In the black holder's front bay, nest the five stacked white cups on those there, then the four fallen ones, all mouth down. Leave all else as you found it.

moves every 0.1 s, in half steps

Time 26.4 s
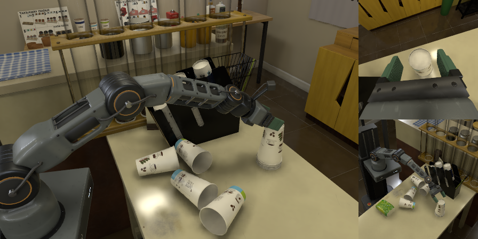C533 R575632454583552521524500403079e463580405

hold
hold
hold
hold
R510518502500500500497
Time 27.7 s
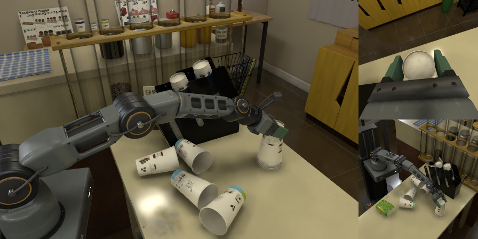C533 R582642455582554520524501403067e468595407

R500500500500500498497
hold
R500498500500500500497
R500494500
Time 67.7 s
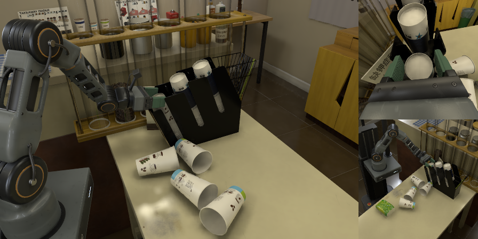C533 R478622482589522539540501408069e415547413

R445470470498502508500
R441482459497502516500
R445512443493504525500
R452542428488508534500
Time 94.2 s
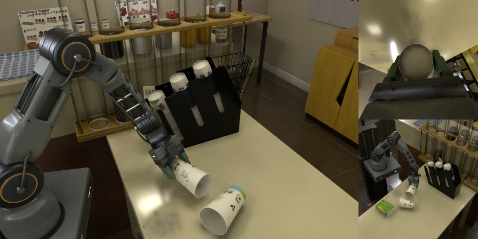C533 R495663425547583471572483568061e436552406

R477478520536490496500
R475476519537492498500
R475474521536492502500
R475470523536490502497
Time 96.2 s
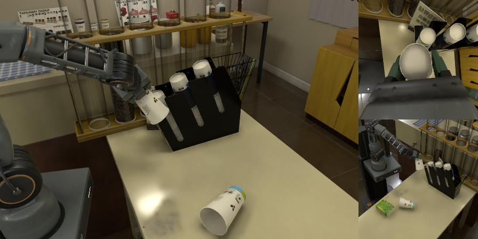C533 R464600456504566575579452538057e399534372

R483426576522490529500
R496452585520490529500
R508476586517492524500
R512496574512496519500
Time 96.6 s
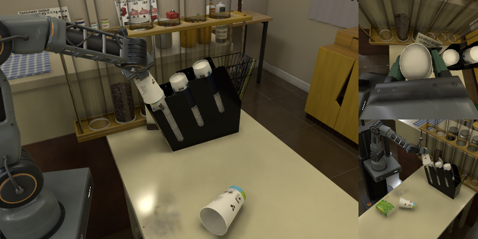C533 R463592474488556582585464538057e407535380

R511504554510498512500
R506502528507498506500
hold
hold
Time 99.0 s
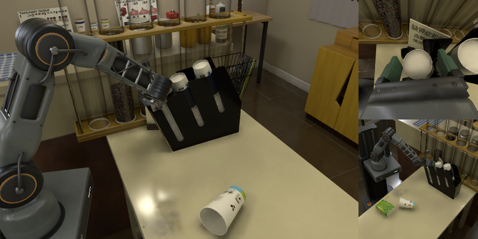C533 R474621484485553583587467537082e429544397

R499480484498502500500
R501462467496504501500
R515456452489514502500
R535464444483522504500
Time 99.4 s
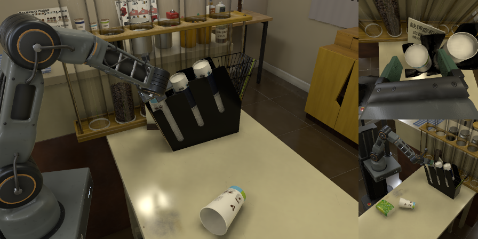C533 R476613476491558581590469532082e424541392

R550480441478528506500
R556496441476530505500
R560512439476530505500
R563524438476530507500
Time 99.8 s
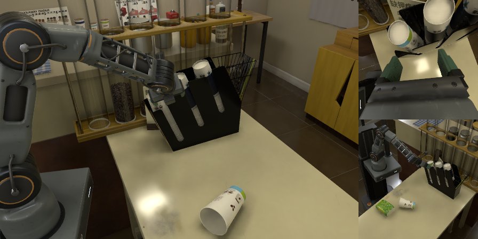C533 R487613465503569572596477518082e422539387

R561530437476530507500
R561534436474530505500
R559536435476530505500
R559540435476530505500
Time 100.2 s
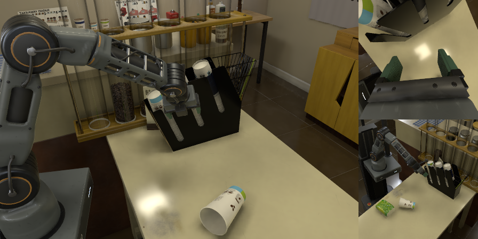C533 R502621449515583554599484497082e427540387

R560540433476530505500
R558540433476530505500
R554542432474530505500
R552542429474530505500
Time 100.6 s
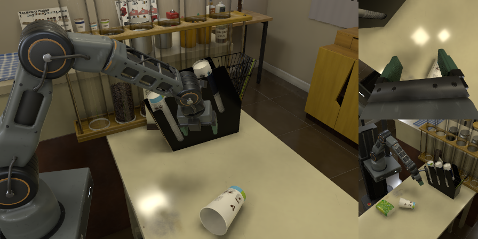C533 R513629436521591537597486481082e434544387

R550542429476530505500
R550544431477530503500
R548546431475530503500
R544546432475530503500
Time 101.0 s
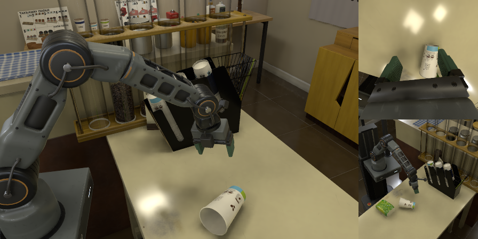C533 R525639419524596512590483460082e442549388

R539546435475530503500
R536546438477530503500
R532546448477528503500
R523544458479524504500
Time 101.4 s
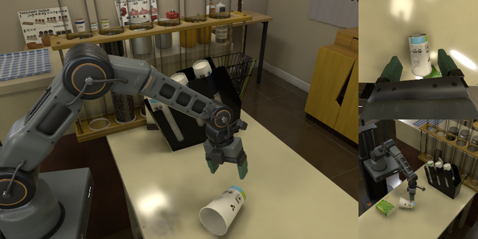C533 R533649407522597490580477445082e451556389

R514538472483518502500
R508530483489512502500
R504516493494506501500
hold
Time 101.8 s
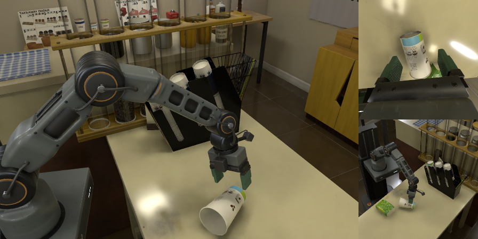C533 R534654403519596482576474440082e456561390

hold
hold
hold
R502528500500500500497
R504556499500498500500
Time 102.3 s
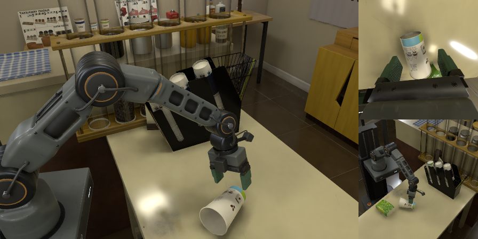C533 R534656403520596482576473441082e457562390

R507572497
R507572497500496498500
R504558499502496498497
R502542500
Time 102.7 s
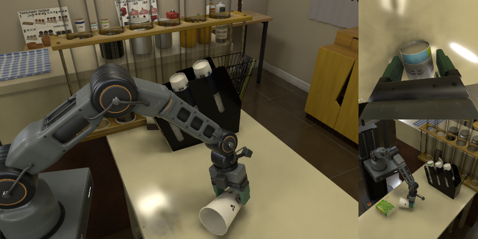C533 R536671403520596483577473442076e462570391

R502520500500500500497
R500506500
R500500500500500500497
hold
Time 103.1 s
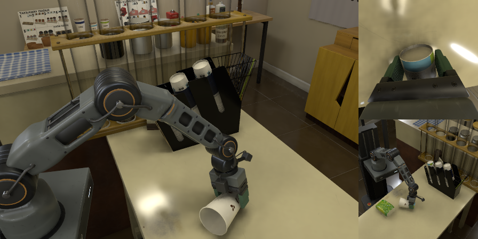C533 R536674403520596482577473442070e463572392

R500500500500500500497
hold
R500500500500500500497
hold
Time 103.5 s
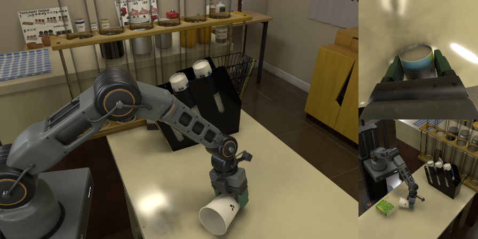C533 R536674403520596483577473442067e463572392

hold
R500500500500500500497
hold
hold
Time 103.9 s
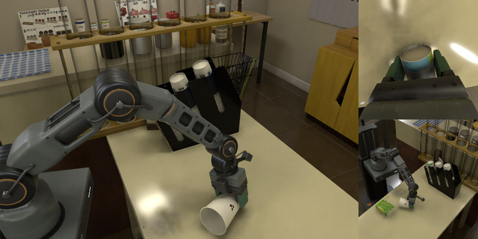C533 R536674403520596483577473442065e463572392

R500500500500500498497
hold
hold
R500500500500500502497
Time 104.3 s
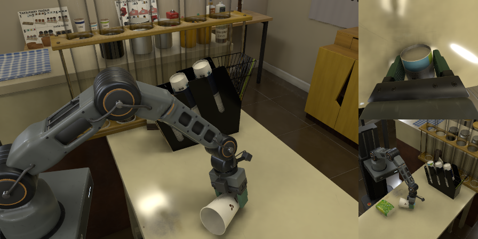C533 R536674403521596483577473442063e463571392

hold
R500500500500500500500
R500496500
R498474502
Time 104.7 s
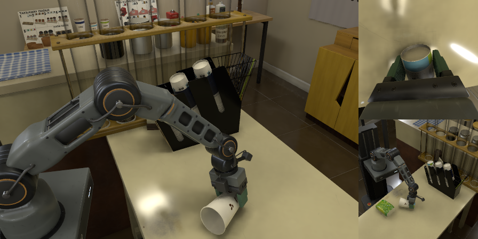C533 R536673403520596483577473442061e463571392

R495450503502500498497
R489434512508500490496
R486430519516502483508
R479428532523502478500
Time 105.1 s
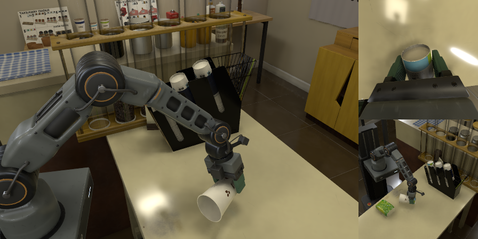C533 R533659406529595491574471439059e456561390

R473432541526502475508
R467436546528502475500
R465436550530502476500
R462436551530502476500
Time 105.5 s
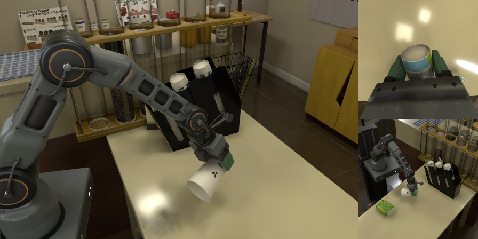C533 R526644416547588510567472432059e442549388

R460440551530500476500
R458438552530498476500
R456438550529498478500
R454436551529500478500
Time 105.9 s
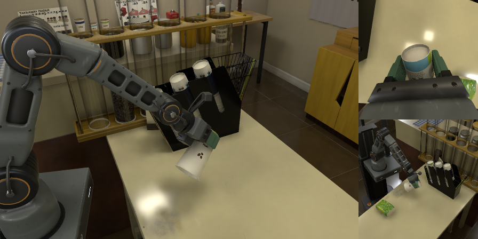C533 R517630427561574528563476426059e428541385

R452434553530500476500
R450434551528500473500
R448434550526500473500
R446432550526500473500
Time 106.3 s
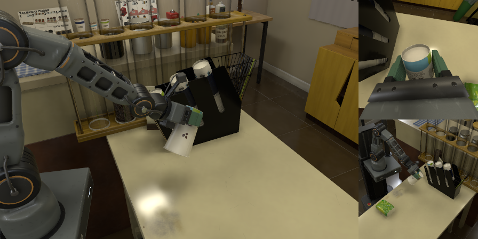C533 R505616438574553541558480421058e415536382

R446430550526502473500
R444432549526502473500
R443434547526502473500
R441434546525502471500
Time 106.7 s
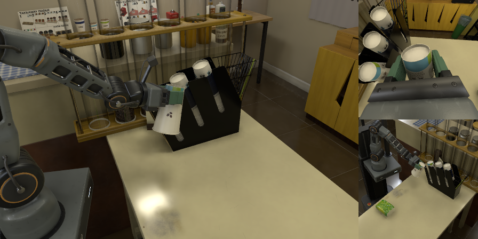C533 R495603447583531547553485417058e405534378

R441434545525502471500
R443438545525502471500
R443444545525504471500
R449454548524504473500
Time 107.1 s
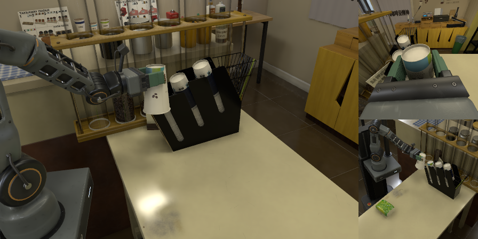C533 R480588457588499547547490412058e402534377

R454464553524504473500
R457480558525506471500
R458494560525506471500
R465506558520504472500
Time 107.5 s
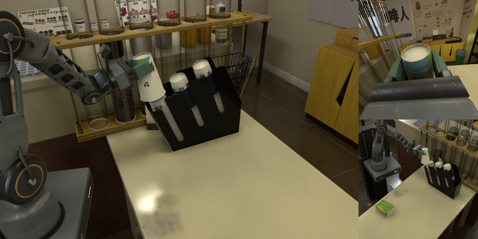C533 R470584469587473541541497409058e406536390

R471514551518502473500
R477518540515502479500
R484516527511502486500
R491508512
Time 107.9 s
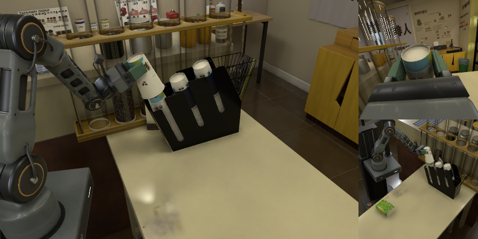C533 R466587477583457536540501408058e410543407

hold
hold
hold
R508516502
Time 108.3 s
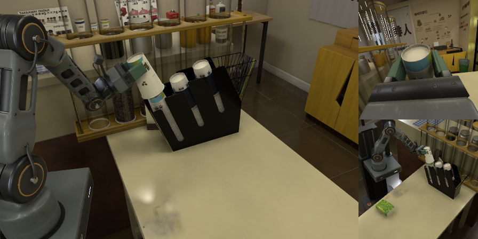C533 R466587477583457536540501408058e410543407

R516532503
R521546509
R521558509
R523568509500500502500
